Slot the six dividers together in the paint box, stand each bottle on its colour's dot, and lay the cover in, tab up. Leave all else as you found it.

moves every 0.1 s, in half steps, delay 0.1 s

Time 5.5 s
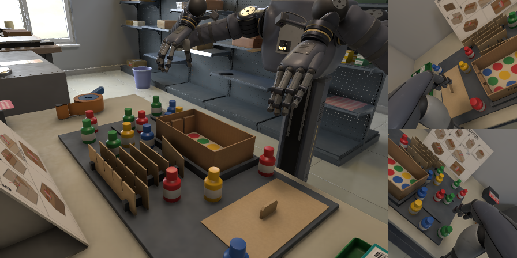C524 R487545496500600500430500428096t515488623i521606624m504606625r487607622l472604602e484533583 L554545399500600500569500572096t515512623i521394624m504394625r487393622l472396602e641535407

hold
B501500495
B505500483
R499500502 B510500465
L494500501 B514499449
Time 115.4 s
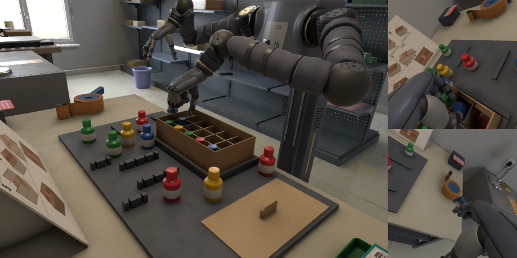C524 R469545537500600500409500459096t515488623i521606624m504606625r487607622l472604602e498533619 L492564443500600500599500515020t515477624i515429626m507455567r490458558l479459553e580532396

L478466591m499500506r500502506l500501504
L476488602i500499500m500501505l500500503e419502542
L473500605m500500502r500501505l500500503e419504549
L475502603m500500502r500500502e422506556
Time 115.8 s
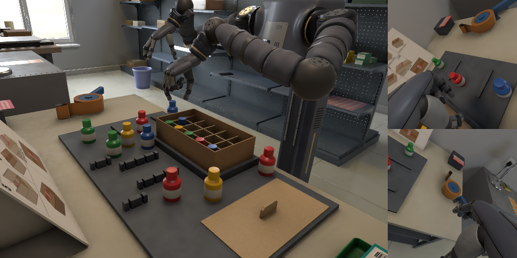C524 R468546537500600500409500459096t515488623i521606624m504606625r487607622l472604602e498533619 L488561462500600500599500515021t515478624i515428626m506456572r490460564l478460557e563532405

L477510600m500500502r500500502l500500502e428510561
L479522589e442514558
L487534559l501500501
L495538526m500500501
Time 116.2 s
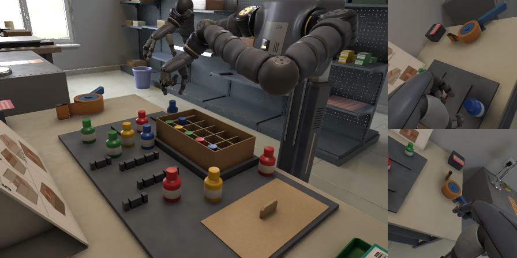C524 R468546537500600500409500459096t515488623i521606624m504606625r487607622l472604602e498533619 L483566481500600499599500515021t515478624i515427626m506456574r490460566l479460559e551535417

L499526504
hold
hold
hold
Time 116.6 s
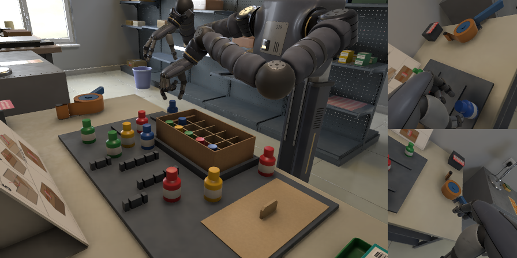C524 R468546537500600500409500459096t515488623i521606624m504606625r487607622l472604602e498533619 L483569481500600500599500515021t515478624i515427626m506456574r490460566l479460559e551537417

L500510500t500496500i500505500
L501518498t500492500i500509500
L501520498t500495499i500506499m500500499r500500499
L500516500t500498500i500504500m499500500r500500501
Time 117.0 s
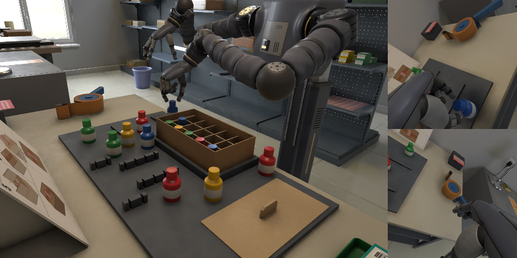C524 R468545537500600500409500459096t515488623i521606624m504606625r487607622l472604602e498533619 L483571480500600500599500515012t515472624i515434625m506456574r490460566l479460559e552538417

L500510500t500497500i500504500r500500501
L500504500m500500501
Lt500499500i500502499
L500498500t500497499i500505498m501500500r500500499
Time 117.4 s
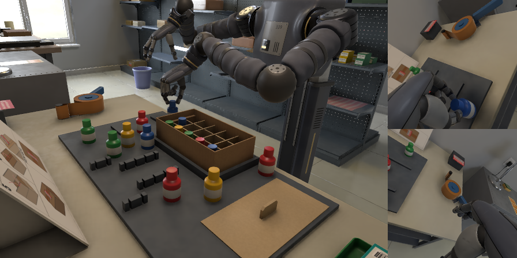C524 R468545537500600500409500459096t515488623i521606624m504606625r487607622l472604602e498533619 L483573481500600500599500515010t515472624i515436625m506456574r490460567l479460559e552539417

L500480500t500493498i501509497m500500497r500500497l500500498
L501454498t501489497i502512497
L504422491t501489497i502511497m500500497r500500497l501500497
L509404475m500500497r500500497e496448481
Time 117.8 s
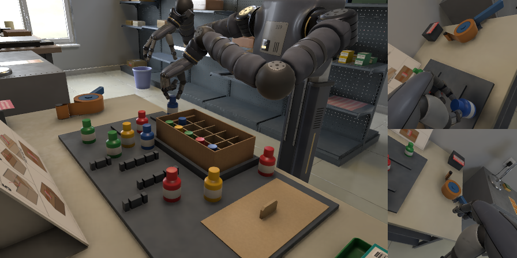C524 R468546537500600500409500459096t515488623i521606624m504606625r487607622l472604602e498533619 L484561479500600500599500515009t515471624i516438625m506456571r490460563l479460557e551535417

L518412447i501510497m500500497r500500497l501500498e519450460
L529436421m500500497r500500497l500500498
L535466401
L538486393m500500497r500500497l500500498
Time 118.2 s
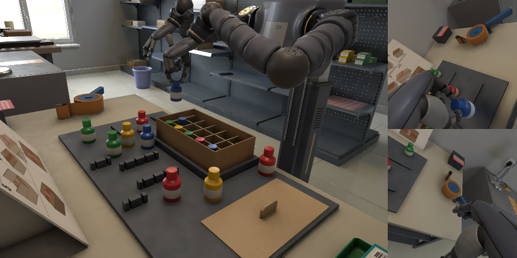C524 R468545537500600500409500459096t515488623i521606624m504606625r487607622l472604602e498533619 L490549462500600500599500515009t515471624i515438625m507456568r490460560l479460554e559528406

L537498390
L537500390m500500497r500499498l500499498
L538500393e599488453
L535502396m500499497r499499499l500499499
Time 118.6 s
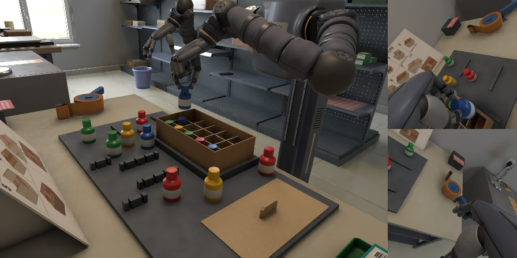C524 R468546537500600500409500459096t515488623i521606624m504606625r487607622l472604602e498533619 L497550441500600500599500515009t515471624i515438625m507456565r491459558l479459552e580527395

L526508421
L516514451r500499499l500499499
L507512478
hold
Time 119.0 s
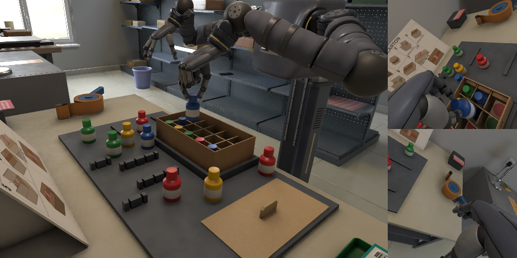C524 R468545537500600500409500459096t515488623i521606624m504606625r487607622l472604602e498533619 L501552429500600500599500515009t515471624i515438625m507455563r490458557l478458551e591526391

Lr499499499
hold
L500502500
L498512499
L498528499
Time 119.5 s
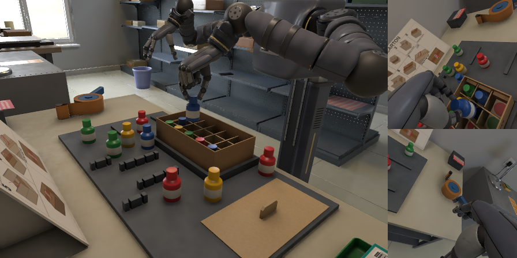C524 R468545537500600500409500459096t515488623i521606624m504606625r487607622l472604602e498533619 L501552429500600500599500515009t515471624i515438625m507455562r490458556l478458551e591527391

L498552499
L501568498
L501572498
L500564500
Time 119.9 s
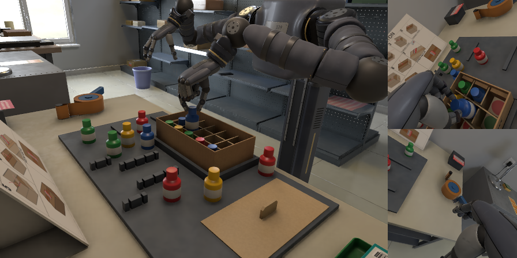C524 R468545537500600500409500459096t515488623i521606624m504606625r487607622l472604602e498533619 L501564429500600500599500515009t515471624i515438625m507455562r490458556l478458551e594532392

L499544502
L501526503
hold
hold
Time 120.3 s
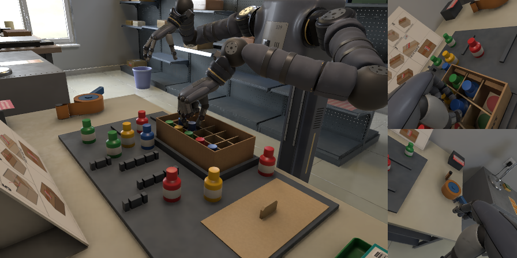C524 R468545537500600500409500459096t515488623i521606624m504606625r487607622l472604602e498533619 L501572429500600500599500515009t515471624i515438625m507455562r490458556l478458551e595534393

L501502498
hold
hold
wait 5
L500500500t501492498i501507498
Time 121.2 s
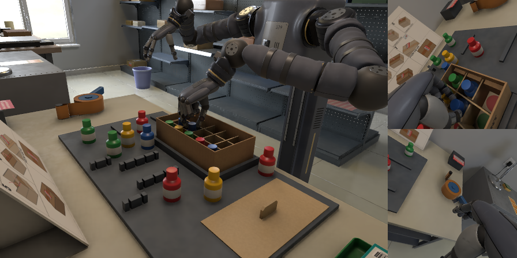C524 R468545537500600500409500459096t515488623i521606624m504606625r487607622l472604602e498533619 L501572429500600500599500515010t515471624i515437625m507455562r490458556l478458551e595534393

Lt500498500i500502500
L500498500t500501500i500499500
L500496500t500502500i500498500
L496482502t500503500i500497500
L488466507t500504500i500495500m500500501r500500501
L463462523t500505500i500493500m500500502r500502503l500500503e448490509
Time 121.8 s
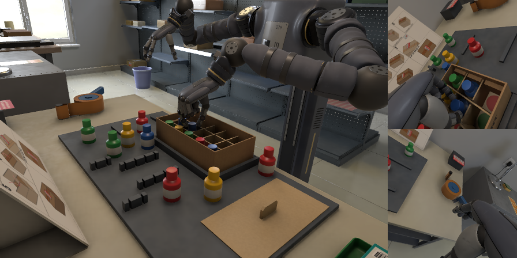C524 R468545537500600500409500459096t515488623i521606624m504606625r487607622l472604602e498533619 L500569429500600500599500515014t515474624i515435625m507455562r490458556l478458551e593533393

L436468539m500502507r500502506l500501504e419496521
L416482550m500502508r500501504l501502506e404504532
L410494556m500501507r500500503e399506543
L410500556i500499500m500500505r500500502l500500502
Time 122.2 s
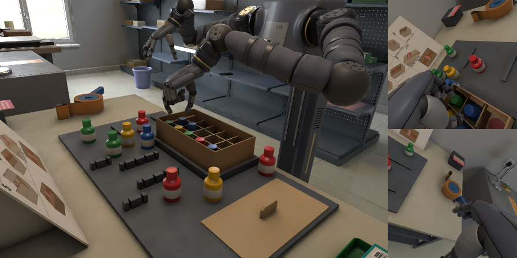C524 R468546537500600500409500459096t515488623i521606624m504606625r487607622l472604602e498533619 L484564439501600500599499515020t515478624i515428625m507457571r490460562l479460557e574533399

L411498554r500500502l500500502
L411502554r500500502
L418506551r500500502l501501502
L442518536r500500502
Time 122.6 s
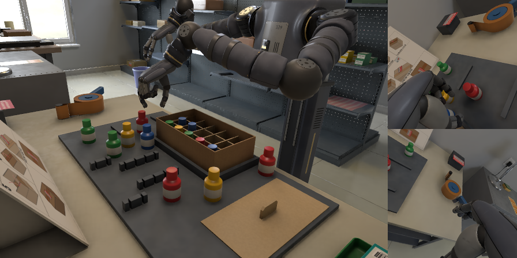C524 R468545537500600500409500459096t515488623i521606624m504606625r487607622l472604602e498533619 L467564449501600500599499515021t515478624i515427625m507457574r490460564l478460559e556534411

L472528517
L492524504
hold
hold
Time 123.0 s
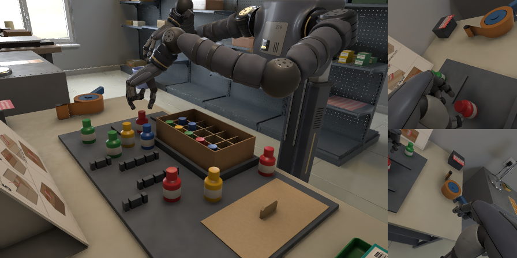C524 R468545537500600500409500459096t515488623i521606624m504606625r487607622l472604602e498533619 L461569453500600500599500515021t515478624i515427625m507457574r490460566l479461560e553535415

hold
L500508500t501496500i500504500
L501518498t500489500i500511500
L501522498t500496499i500504499l500500499
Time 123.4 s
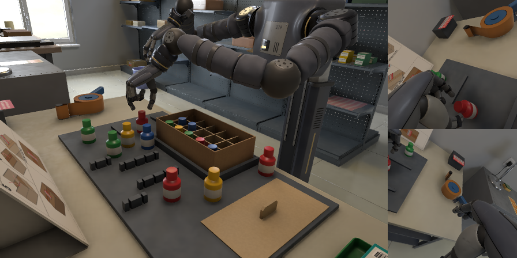C524 R468546537500600500409500459096t515488623i521606624m504606625r487607622l472604602e498533619 L461570453500600500599500515014t515474624i515432626m507457574r490460566l479461560e553536415

L501518498t500499500i500503500l500500499
L500510500t500498500i500504500
Lt500498501i500504501l500500501
Lt500497501i500504500
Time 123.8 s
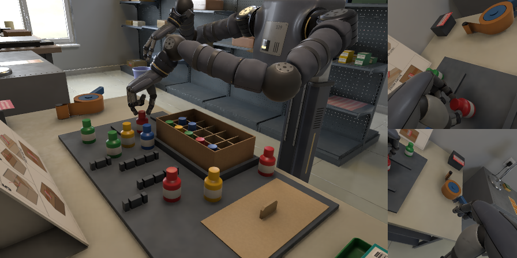C524 R468546537500600500409500459096t515488623i521606624m504606625r487607622l472604602e498533619 L461573453500600500599500515010t515472624i515436626m507457574r490460566l478461559e554537415

L500496500t500497499i500504498l501500500
L500482500t501493498i501508497m500500498r500500498l501500498
L500462500t501491497i502510497m500500497r500500497l501500497e494476494
L507434497t501489497m500500497
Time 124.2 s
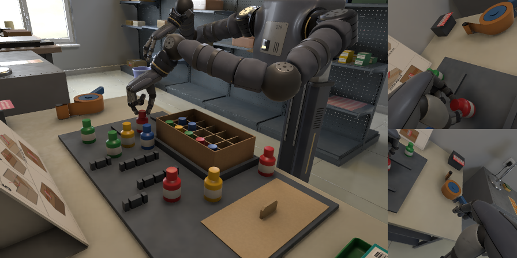C524 R468546537500600500409500459096t515488623i521606624m504606625r487607622l472604602e498533619 L461570453500600500599500515009t515471624i515438625m507457573r490460565l479461559e553535414

L516414491t501488497i502511497m500500497r500500497l501500497
L534412477m500500497r500500497
L554428462m500500497l500500498
L570456448m500500497r500499497l500500498
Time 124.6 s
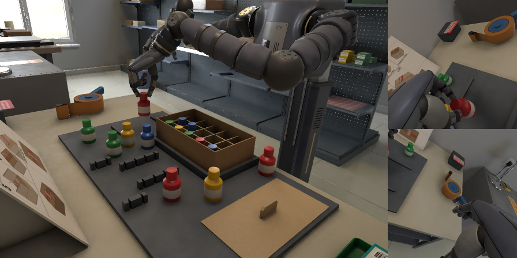C524 R468546537500600500409500459096t515488623i521606624m504606625r487607622l472604602e498533619 L466554450500600500599500515008t515471624i516438625m507457569r490460561l479461555e557528409

L579478442
L586494439m500500497r500499497l500499498e584494446
L588498441
L588500441
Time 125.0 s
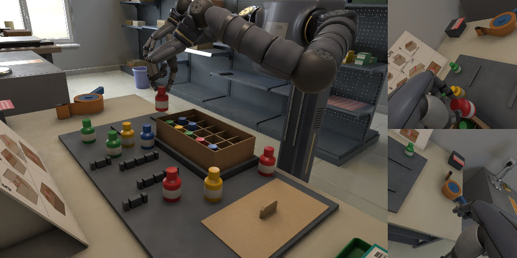C524 R468545537500600500409500459096t515488623i521606624m504606625r487607622l472604602e498533619 L486549436500600500599500515008t515470624i516438625m507456565r490459558l479460553e574527397

L585500441i501511497m500499498r500499499l500499499
L583500440
L580502445
L558508459t502489497r500499499l500499499
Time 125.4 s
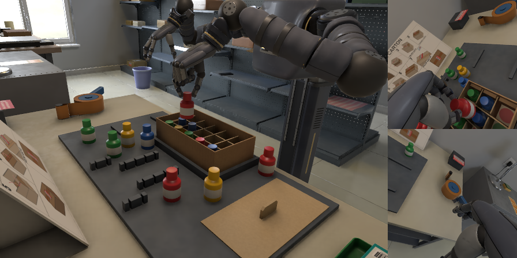C524 R468546537500600500409500459096t515488623i521606624m504606625r487607622l472604602e498533619 L503549423500600500599500515009t515470624i515438625m507456563r490458557l478459552e596526390

L534514477
L514512490
hold
hold
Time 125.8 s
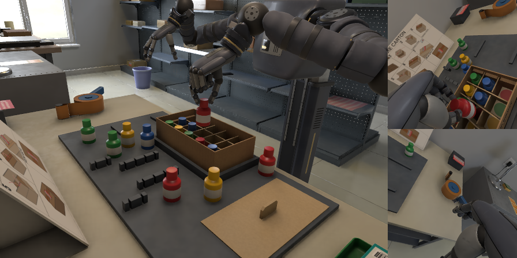C524 R468546537500600500409500459096t515488623i521606624m504606625r487607622l472604602e498533619 L508552420500600500599500515009t515470624i515438625m507456563r490457556l478458551e602525389

L500500500
L500502500
L500514500
L498530499
L499552497
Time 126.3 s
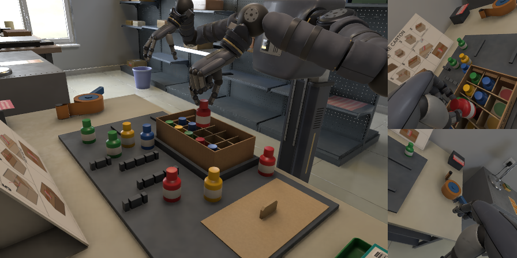C524 R468545537500600500409500459096t515488623i521606624m504606625r487607622l472604602e498533619 L508554420500600500599500515009t515470624i515438625m507456563r490457556l478458551e603526390

L498568499
L500572500
L500564500
L500544500
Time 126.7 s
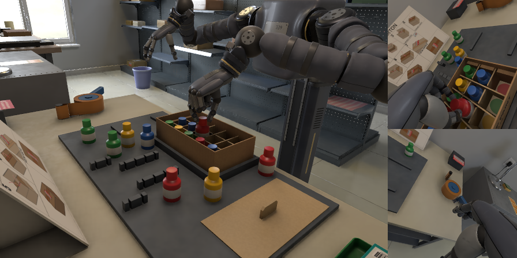C524 R468545537500600500409500459096t515488623i521606624m504606625r487607622l472604602e498533619 L508569420500600500599500515009t515470624i515438625m507455563r490457556l478458551e605531391

L500524500
L502510501
hold
hold
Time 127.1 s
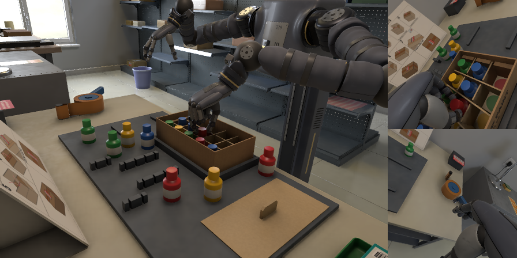C524 R468545537500600500409500459096t515488623i521606624m504606625r487607622l472604602e498533619 L508572420500600500599500515009t515470624i515438625m507456563r490457556l478458551e606532391

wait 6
L500500500t500491497i501509497
Lt500496499i500504499
L500498500t500501500i500499500
L498494499t500502500i500498500
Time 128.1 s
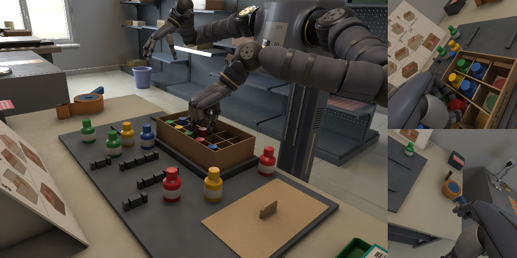C524 R468546537500600500409500459096t515488623i521606624m504606625r487607622l472604602e498533619 L508572420500600500599500515010t515471624i515437626m507456563r490457556l478458551e606532391

L501480496t500503500i500497500e499486497
L501464484t500504500i500496500
L505462453t500506500i500493500m500500503r500500503l500501503
L508468419i500494500m500500506r500501504
